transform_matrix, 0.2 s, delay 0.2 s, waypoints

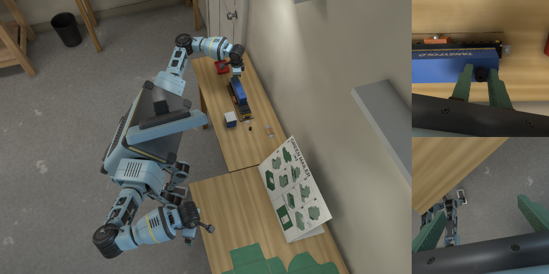R 349 -421 270, 0 0 -100, 0 -100 0, 110. L 383 540 121, 1 0 -100, -21 98 0, 24. Base. Camera 535 -773 1645, -14 50 -86, 98 20 -4
right matrix: 1.000 0.001 -0.001 0.349 0.001 -1.000 0.001 -0.421 -0.001 -0.001 -1.000 0.270; gripper: 0.110
left matrix: -0.978 -0.211 0.006 0.383 -0.211 0.978 0.001 0.540 -0.006 0.000 -1.000 0.121; gripper: 0.024
base: 0.000 0.000 0.000

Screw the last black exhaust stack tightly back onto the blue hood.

right matrix: 1.000 -0.001 0.000 0.348 -0.001 -1.000 0.000 -0.421 0.000 0.000 -1.000 0.270
left matrix: -0.978 -0.209 0.006 0.383 -0.209 0.978 0.001 0.540 -0.006 -0.001 -1.000 0.136; gripper: 0.032
